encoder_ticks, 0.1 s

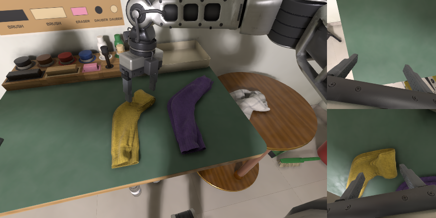R joints 97 22 -99 81 -73 80 25, 478 -47 832, -10 15 -98, 53 -83 -18, 84. L joints 103 82 -91 128 -87 85 -158, 369 304 889, 23 -10 -97, -40 -91 0, 110. Torso joints 279. Base. Head -15 48. Camera 116 -20 1150, 65 -17 -74, -26 -97 0
3146,2294,923,2971,1213,2962,2333,84,3222,2986,1011,3499,1059,3011,247,110,279,0,0,2048,1878,2595

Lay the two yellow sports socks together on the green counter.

3148,2279,900,2988,1174,2949,2365,84,3222,2986,1011,3499,1059,3011,247,110,279,0,0,2048,1878,2595
